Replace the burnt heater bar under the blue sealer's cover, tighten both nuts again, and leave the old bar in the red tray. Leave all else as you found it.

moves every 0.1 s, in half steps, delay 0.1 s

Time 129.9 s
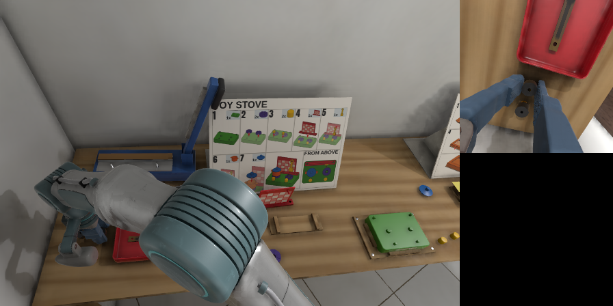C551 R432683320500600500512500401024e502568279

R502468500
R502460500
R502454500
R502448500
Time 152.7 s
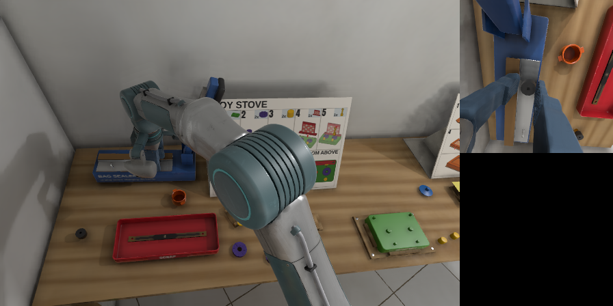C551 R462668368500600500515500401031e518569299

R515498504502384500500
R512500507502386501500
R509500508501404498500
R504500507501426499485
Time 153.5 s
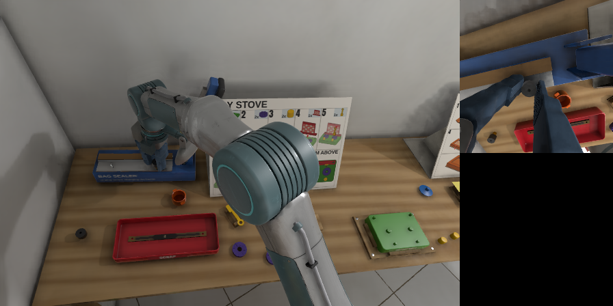C551 R464669370500600499591500458024e519570300

R500496496502528499500
R497496495500556500500
R493496492500586500500
R491496492498606501500
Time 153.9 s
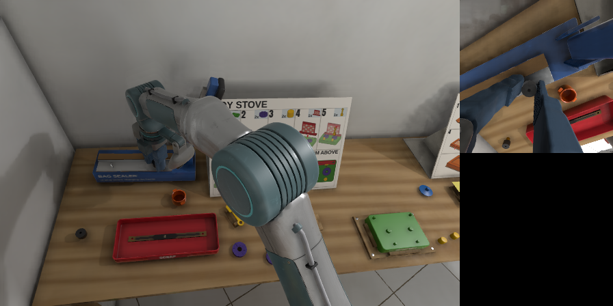C551 R464669370501600500569499428024e518569300

R490496493499614501500
R489496495499616502500
R488496498499618502500
R488496500500616502500
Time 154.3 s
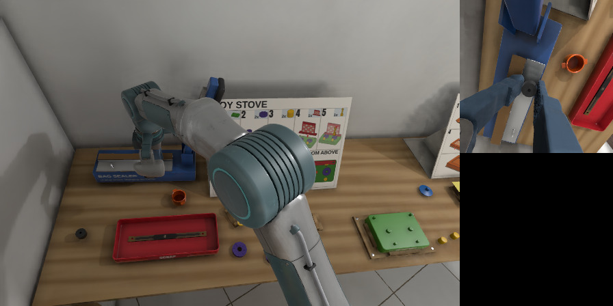C551 R461669369501600500492500400024e517570300

R488496505500616502500
R490496507501616502500
R491496509500616500500
R495496510498614501500
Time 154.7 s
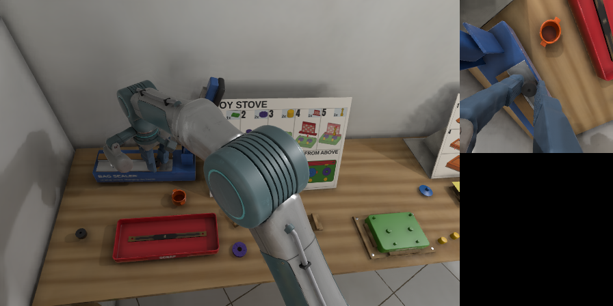C551 R459669370501600500420500440024e516572301

R497496510500598503500
R498496508502574501500
R501496504502540501500
R502496502502514500500
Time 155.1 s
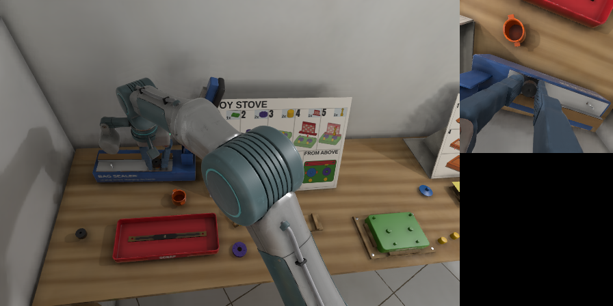C551 R458669371500600499400500490024e515573302

hold
hold
R502496500500500502510
R502496500500500502507
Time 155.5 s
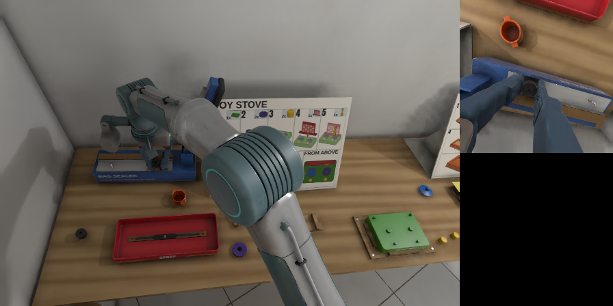C551 R458669371500600499400500492024e515573302

hold
R502498500502498500500
R502498498502494500500
R501496494500472500500
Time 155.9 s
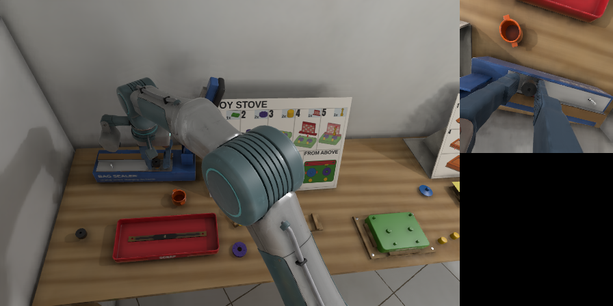C551 R458669372500600500400500490031e515573302

R499494490500444500500
R502494488500414500500
R506496485500394500500
R511498487500386500500
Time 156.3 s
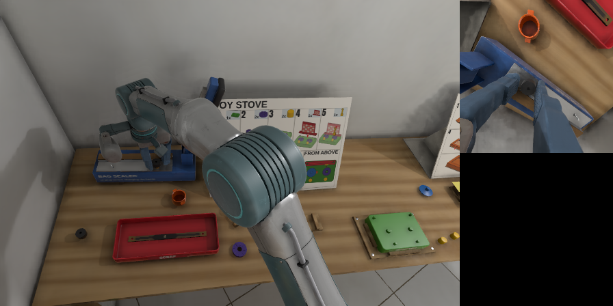C551 R458668370500600500421500438031e516572301

R513498490502384501500
R515498493502384499500
R515496494502384499500
R516498498500384500500
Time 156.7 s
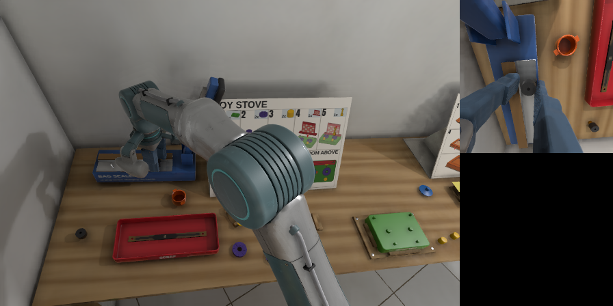C551 R461668368500600500494500400031e517569299

R516498501500384500500
R516498504500384500500
R512500507502386501500
R509500508503402499500
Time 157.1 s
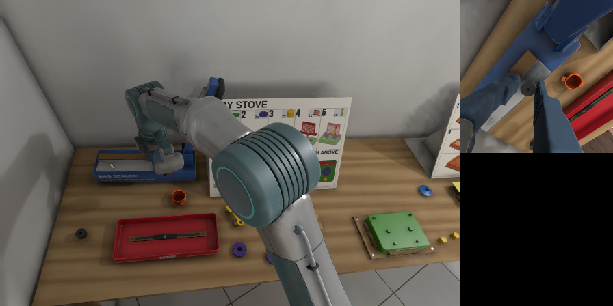C551 R464669369500600500570500429031e519569300

R504498507501426499485
R502498503500458500500
hold
hold
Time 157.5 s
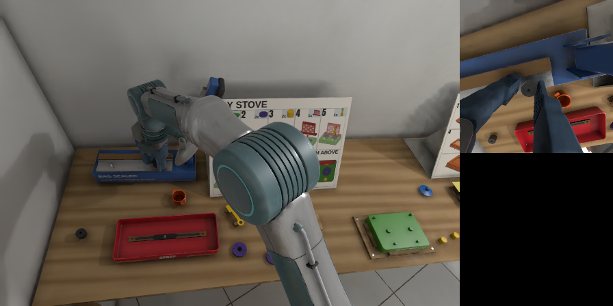C551 R464669371500600500591500458024e519569300

hold
hold
R501496497500506500500
R500496496500528500490
R497496495500556500500
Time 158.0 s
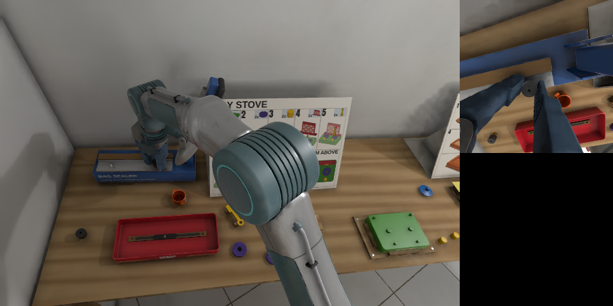C551 R464669370500600500589500455024e519569300

R493496492500586500500
R491496492500606500500
R490496493500614500500
R489496495500616500500
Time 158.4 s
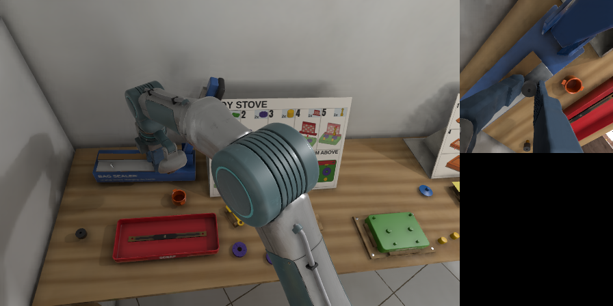C551 R463669369500600500544500410024e518569300

R488496498500616500500
R488496500500616500500
R488496505498616502500
R490496507499616502500
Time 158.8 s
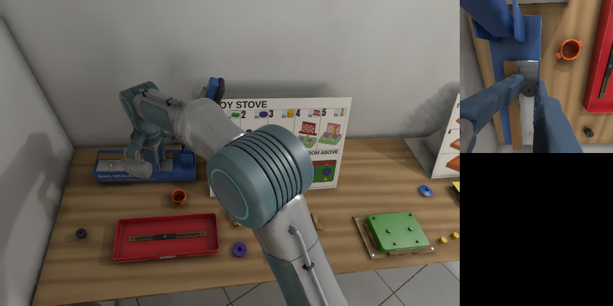C551 R460669369501600500461500408024e516571300

R491496509501616502500
R494496511501614502500
R496496509499598502500
R498496508499574502510
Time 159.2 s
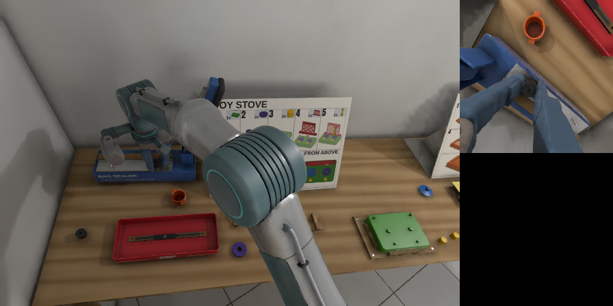C551 R459669371501600500406500466024e515573302

R501496504502542501507
hold
hold
R502498498500494502500
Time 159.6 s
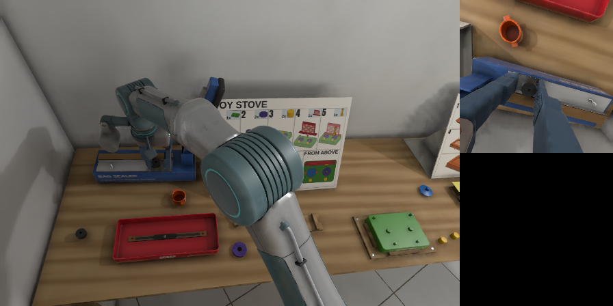C551 R458669371500600500400501492031e515573302

R500496496500472502500
R499494492500444500500
R502494486500414500500
R506498485500394500500
